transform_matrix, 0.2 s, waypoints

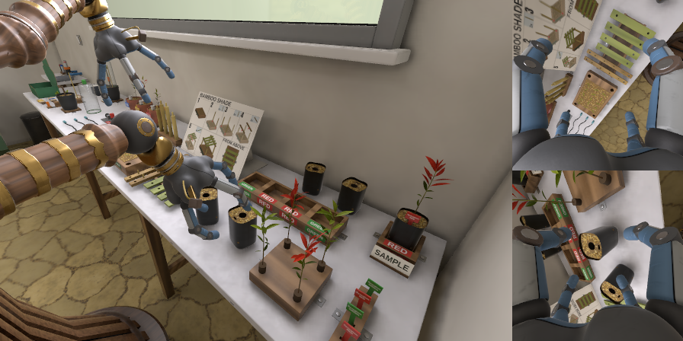R 468 -255 149, 52 -24 -82, -24 88 -41, 129, tips 0 -74 178, 74 0 178, 0 75 178, -75 0 179. L 519 203 367, 33 -3 -95, -31 -95 -8, 195, tips 0 110 179, 110 0 179, 0 -110 179, -110 0 179. Base. Camera 157 -636 561, 64 56 -53, 67 -74 2
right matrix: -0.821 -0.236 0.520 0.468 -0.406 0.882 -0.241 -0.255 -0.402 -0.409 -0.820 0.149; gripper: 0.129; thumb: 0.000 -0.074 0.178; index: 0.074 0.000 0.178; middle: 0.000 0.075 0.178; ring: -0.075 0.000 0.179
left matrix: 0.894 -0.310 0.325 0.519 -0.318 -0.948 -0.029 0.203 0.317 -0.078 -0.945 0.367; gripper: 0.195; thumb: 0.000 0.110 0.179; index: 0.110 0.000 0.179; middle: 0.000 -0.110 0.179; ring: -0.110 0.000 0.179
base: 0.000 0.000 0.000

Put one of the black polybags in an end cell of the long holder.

right matrix: -0.820 -0.236 0.521 0.485 -0.406 0.882 -0.240 -0.263 -0.402 -0.408 -0.819 0.121; gripper: 0.105; thumb: 0.000 -0.062 0.178; index: 0.063 0.000 0.178; middle: 0.000 0.062 0.178; ring: -0.063 0.000 0.179
